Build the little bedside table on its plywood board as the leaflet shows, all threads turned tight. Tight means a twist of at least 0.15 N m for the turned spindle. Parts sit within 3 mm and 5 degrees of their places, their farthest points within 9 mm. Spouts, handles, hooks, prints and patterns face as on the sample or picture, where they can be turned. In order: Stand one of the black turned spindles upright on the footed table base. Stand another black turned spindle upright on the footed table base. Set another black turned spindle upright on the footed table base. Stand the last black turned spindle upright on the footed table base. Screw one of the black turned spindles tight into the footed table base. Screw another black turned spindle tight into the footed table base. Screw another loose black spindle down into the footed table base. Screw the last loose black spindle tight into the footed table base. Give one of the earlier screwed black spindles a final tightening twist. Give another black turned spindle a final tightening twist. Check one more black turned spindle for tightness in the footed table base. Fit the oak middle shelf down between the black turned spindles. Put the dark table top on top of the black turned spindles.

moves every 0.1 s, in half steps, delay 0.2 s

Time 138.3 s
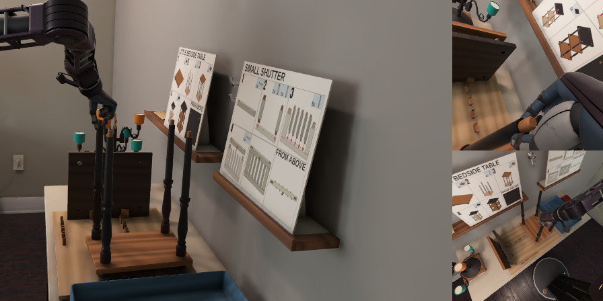C513 R412575608499600501555500583005t512528604i513554605m506537555r492534549l482533544e412503527

R499498502498556499500
R499498502500548500500m500501499r500501499l500501499
R499500502500534500500e499490533
R498500501500524500500
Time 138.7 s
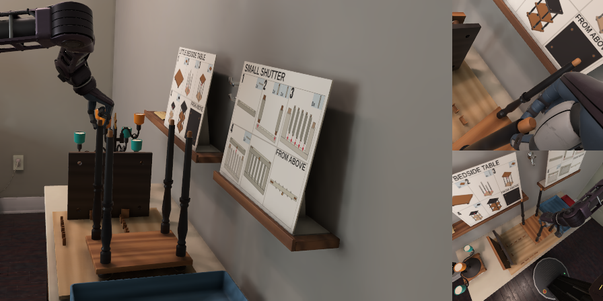C513 R412575608499600501582500557005t512527604i513554605m506537553r492535548l482534544e413505534

R498498501498520499500e496480528
R499498502498518499500e495480526
R499498502500518500500e493478525
R499498502500526500500e491476533
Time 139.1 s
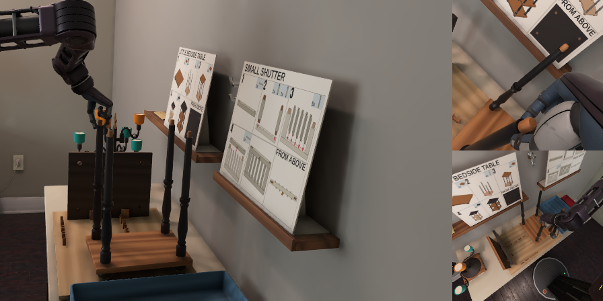C513 R412575608500600501591500542006t512527604i513554605m506538552r492536547l481535543e413503539

R500500500500540500500e486466550
R499500502498550499500e480458565
R499498502498556499500e474456570
R499498502498556499500e470458569
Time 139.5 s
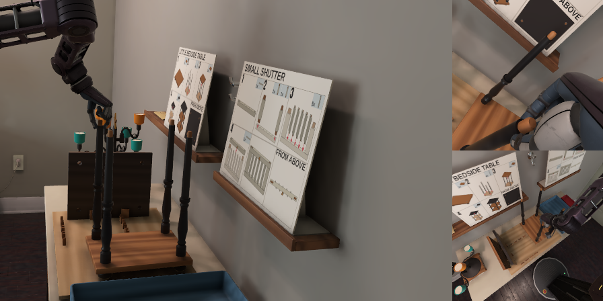C513 R412575608500600501597500523006t512527604i513553605m506538552r492536547l481535543e412498546

R500498500500556500500e467462567
R500498500500556500500e469470560
R500500500500556500500e468476555
R500500500498556499500e471484550
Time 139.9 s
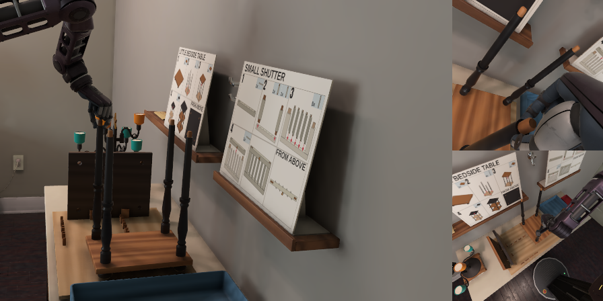C513 R412575608500600501599500485006t511527605i513553605m506538552r492536547l481535543e406490559

R500498500498556499500
R501498498500556500500
R501500498500556500500e493512525
R501498498500544500500
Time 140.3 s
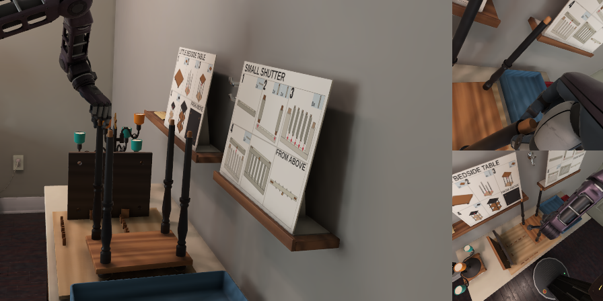C513 R412575608500600500586500450006t511527605i513553605m506538552r492536547l481535543e401487569

R500498500500524500500
hold
hold
Rt504511497i501492498
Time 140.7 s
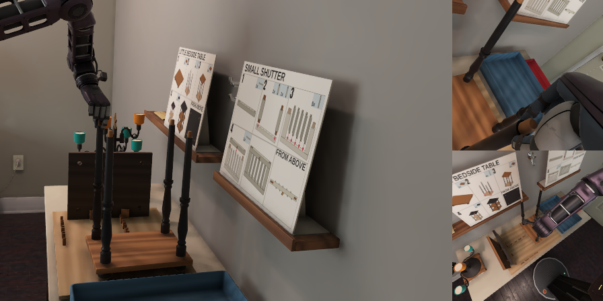C513 R412575608501600501571500430006t510527604i513553605m506538552r492536547l481535543e400489572

R500500500500492500500t501504499i500497499
R500500500500464500500t500499500i500501500
R501500498500434500500t500497500i500503500
R499500498499416502500t500496500i500505500
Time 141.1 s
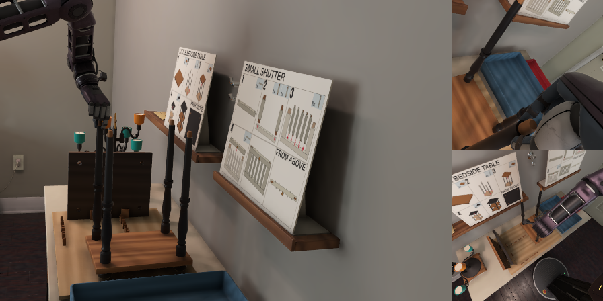C513 R412575609501600501574500432007t510526605i513553605m506538552r492536547l481535543e400489572

R497500497500414500500t502492499i500507500m500499504r500500503l501498502
R496500499500412500500t503492499i500505500m500498506r500499503l500499502e521494441
R496498501500412500500t502496500m499499507r500498506l500498505e534516422
R496498501500412500500m499500505r500500503l500499503e537526411
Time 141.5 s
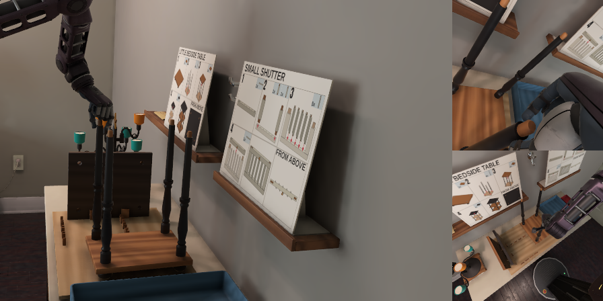C513 R413575608500600501598500481016t511519604i513559605m506537554r492536548l482534544e402486565

R498500501500414500500t500501500m500500504r500500503e532530407
R498500501500414500500m500500502r500500502l501500501e526534406
R498500501500414500500m500500502l501500501e523538405
R498498501502414501500r500500502l500500501e515538409
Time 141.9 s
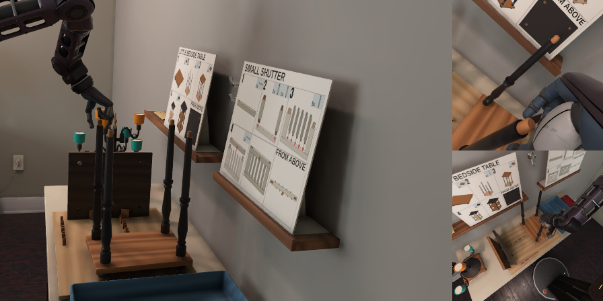C513 R412575608500600500592500539019t512517604i513561605m505536561r492535553l482533547e408489550

R498500499500414500500l500500501e508532421
R498500499500414500500r500500501l500500502e502522442
R498500501500418500500e499510460
R499498504502444501500
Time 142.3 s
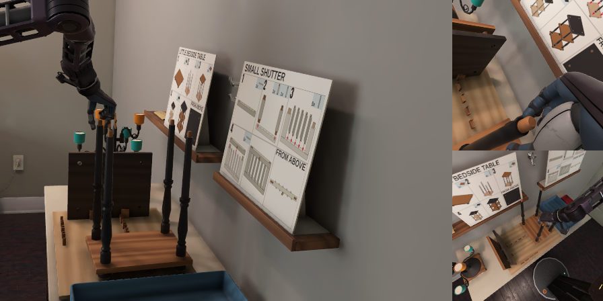C513 R412575608499600500555501583019t512517604i513561605m505536562r492534555l482533549e411496533

hold
hold
hold
hold
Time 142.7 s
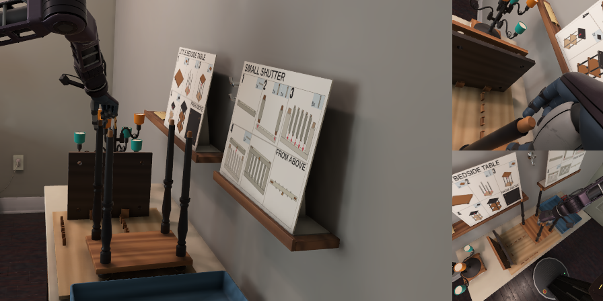C513 R413575608499600500526500596019t512517604i513561605m505536562r492534555l482533550e411497528

R496470501e497496482
R501442502e490482483
R523426513
R552430523
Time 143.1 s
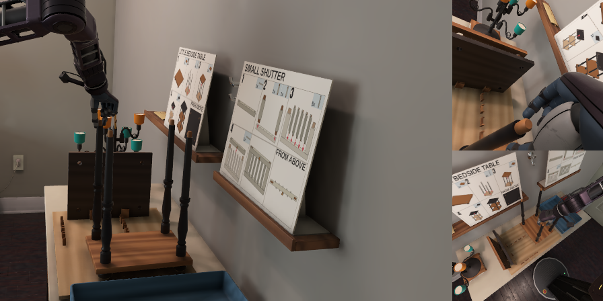C513 R413571608499600500527500596019t512517604i513561605m505536562r492534555l482533550e411497527

R579442537501500498500
R596456543
R604476546
R606488544i500501500
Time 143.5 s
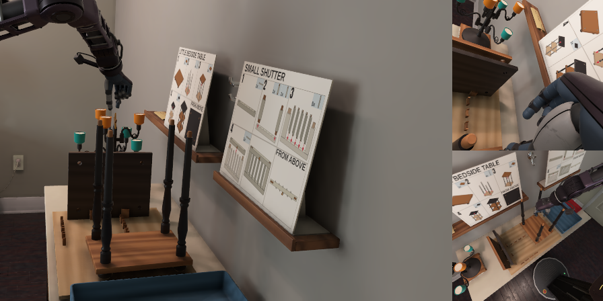C513 R424559613499600500527500596019t512517604i513561605m505536562r492534555l482533550e409491528

R604504544499500498500t500505500i500496500m500500499l500500499
R602516543t501502500i500499500m500500501l501500500e514556577
R596528543t500504500i500497500m500500499
R587534539t500499500i500501500m500500501l500500501
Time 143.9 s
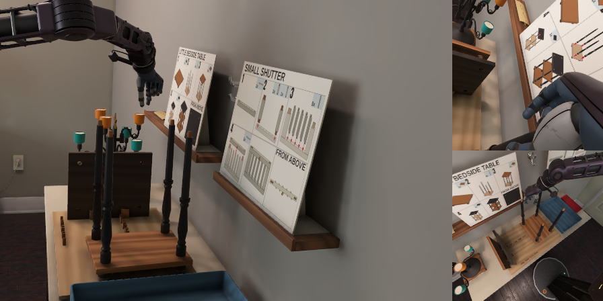C513 R445557621499600500527500596016t512519604i513560605m505536562r492534555l482533550e413501537

R568532532t500504500i500497500m500500499l499500500
R548524522t500499500i500501500m500500501
R524514511t500504499i500496499m500500499l500500499
Rt500498500i500501500m500500501l501500500
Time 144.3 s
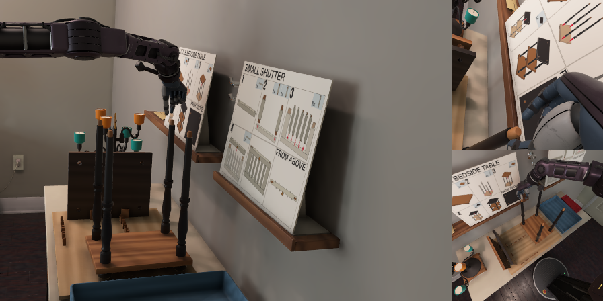C513 R461563628499600500527500596014t513521604i513558605m505536562r492534555l482533550e413513554

hold
hold
hold
R497512503
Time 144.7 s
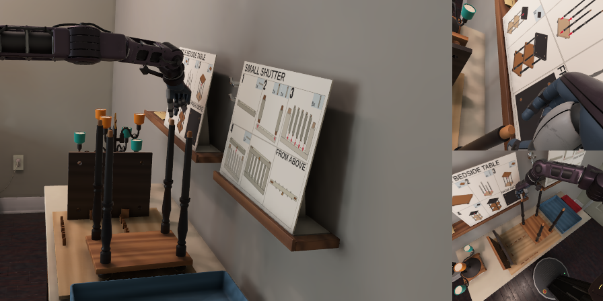C513 R463564629500600500527500596014t513520604i513559605m505536563r492534555l482533550e412516559

R496524505
R495532505
R495534503
R495532503
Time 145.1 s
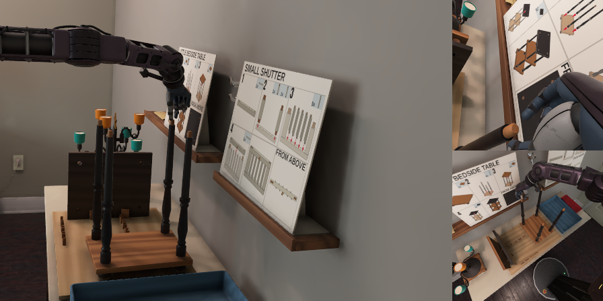C513 R463568629500600500527500596015t513520604i513559605m505536563r492534555l482533550e412518560

R495528503
R495516503
hold
hold
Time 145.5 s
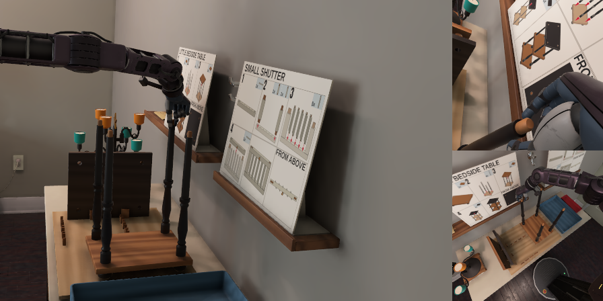C513 R463574629500600500527500596015t513520604i513559605m505536563r492534555l482533550e412521560

hold
R496498501501498498500t500504500i500497500
R496498501501496498500
R496498501500498500500t500504500i500497500
Rt500504500i500497500
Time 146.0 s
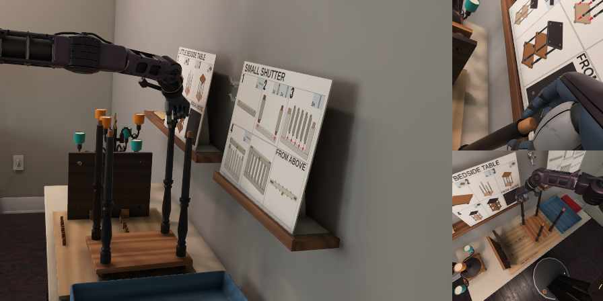C513 R463574629501600500526500597013t513521604i513558605m505536563r492534555l482533550e412522560

Ri500497500
R497498503500502500500t500503500i500497500
Rt500498500i500496500
R497498503500508500500
R498500501500536500500t500503499i500499499
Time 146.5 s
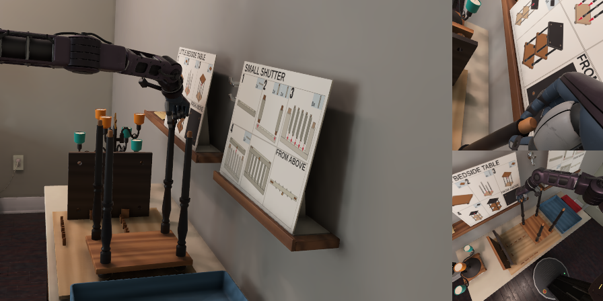C513 R463574629500600500526500597008t513525604i513555605m505536563r492534555l482533550e412522560

R498500501500566500500t501510498i500496499m500500498r500500499l500500499e501436482
R494498500500586500500t502515496i501492497m500500497r500500497l500500498
R494498500500590500500t502515496i501490497e485424533
R497498503500594500500i502489496m500500497l501500498e482458541
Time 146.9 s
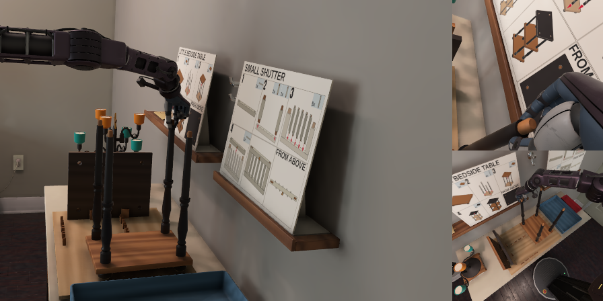C513 R463574630500600500546500589008t512524604i513553605m505536562r492534555l482533550e413517558

R498498506501596498500i502488496m500500497r500500498l501500498e484490543
R498498506501598498500t504513496r500500498e487520548
R498496506501600498500i501489497m500500497r500500498l500500498e485544554
R499496504500598500500
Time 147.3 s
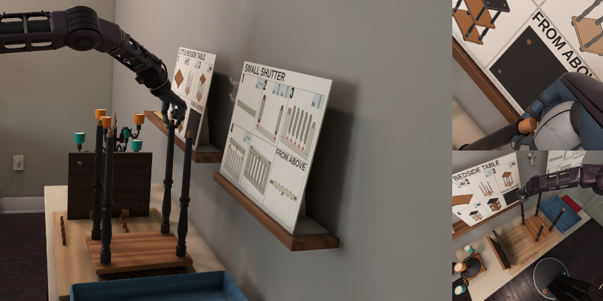C513 R463574629500600499589501546005t511526604i513552605m505536559r492534552l483533547e410507564

R501496504500596500500t504512497i501491498r500500498e463566581
R497498503498568499500t502505499i501497499m500500501r500500499
R494502500498530501500t500499500i501500500r500500501l500500501
R492500498498478501500t499497500i500502499e519508470
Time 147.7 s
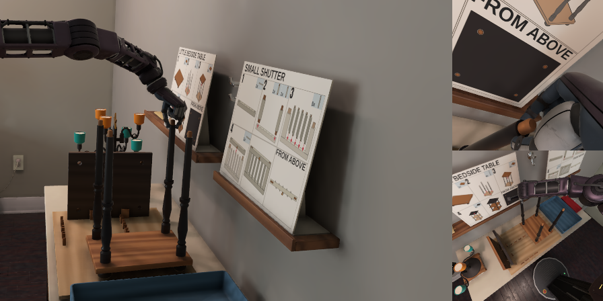C513 R463574630500600500599500484006t511526604i513552605m505537556r492534550l483533545e405516576

R495500496500438500500t500495500i500503499e543498421
R497498497502412501500
R497498497502404501500i500501500
R496498499500404500500
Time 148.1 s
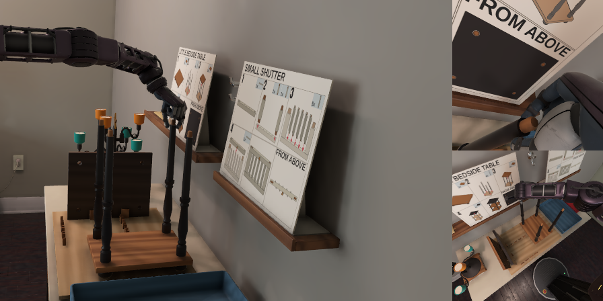C513 R463574630500600499599500488010t510523604i513556605m505537557r492534551l482533546e407519573

R496500501500404500500
R496500501500404500500
R496500501502404501500t502504500i499502500m500500505r499500504l500500504
R498498499502404501500t502505500
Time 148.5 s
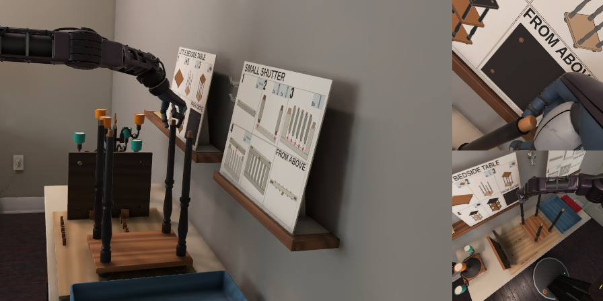C513 R463574630501600499586500550013t510521604i513557605m505537557r492534551l482533546e413520558

R498498499500406500500t502505500i500501500
R497500503500432500500t501504500i500501500
R495500505501466498500t500503500
Rt500503500
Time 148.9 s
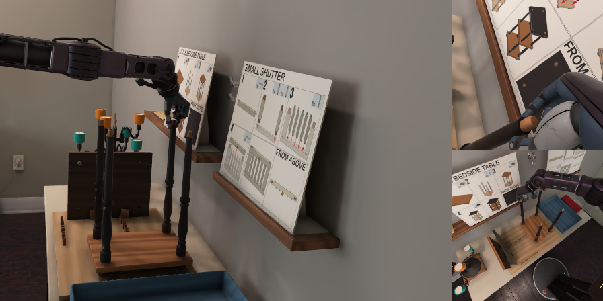C513 R463574629500600500540500592010t512525604i512560605m506536561r491534555l482533550e413526557

Rt500501500i500499500
R496500499500502500500t501505498i501494499m500500499r500500499l500500499
R498500501500506500500t501509497i501489498m500500497r500500497l501500498
R498500501498532499500t502512496i502487497
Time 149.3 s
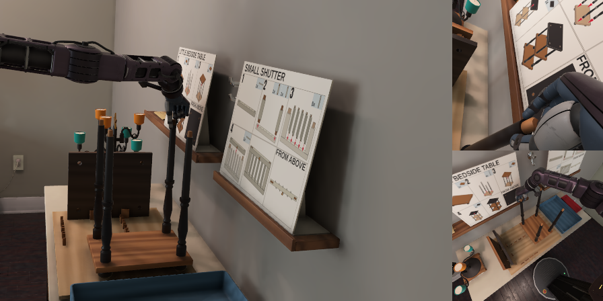C513 R463574630501600500526499597008t512527604i513560605m506536562r491534555l482533550e412527560

R498498501498564499500m500500497l501500498
R496498501500586500500m500500497r500500498l501500498e509462474
R498498501502594501500t501512496r500500498
R498498501500598500500m500500497r500500498l500500498
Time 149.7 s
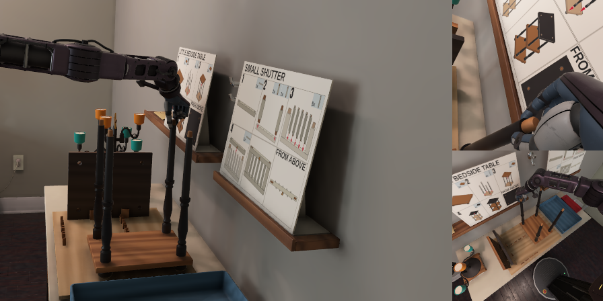C513 R463574630501600499545501589004t512529604i514555605m506536559r491534552l482533548e413526556

R499498502500598500500t501511496r500500498l500500498
R499498502501598498500
R500498500501598498500t502511496m500500498r500501498l500501498e473494573
R501498498500596500500
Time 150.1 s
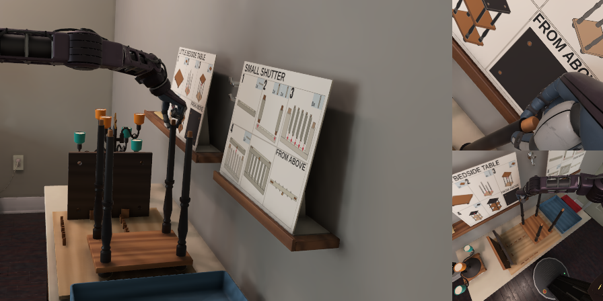C513 R463574630500600499589500546004t512530604i514556605m506537555r491534550l482533546e412519559

R500498500500594500500
R496500499500566500500i500491498m500501499r500501499l500501499
R496500499500532500500
hold
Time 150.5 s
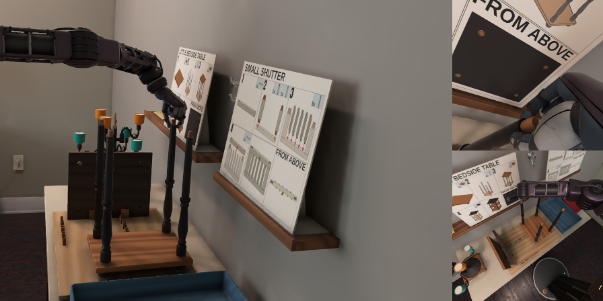C513 R463574630500600500598500482004t513529604i514555605m506537553r492535548l482534544e406520575

hold
R497498495
hold
hold
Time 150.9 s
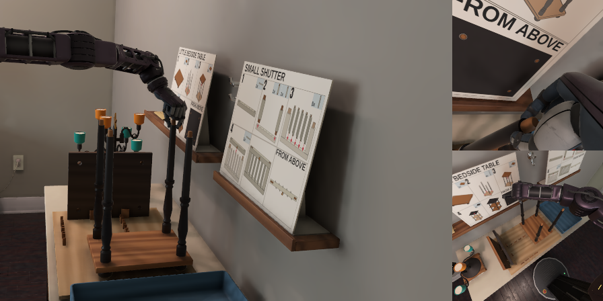C513 R463574630500600500595500468005t513529604i513555605m506538553r492535548l482535543e403521581

R500500500500498500500t500507498i501494499
R502500501500490500500t500501500i500499500
R504500501500460500500t500498500i500502500
R502500499500428500500t500497500i500504500
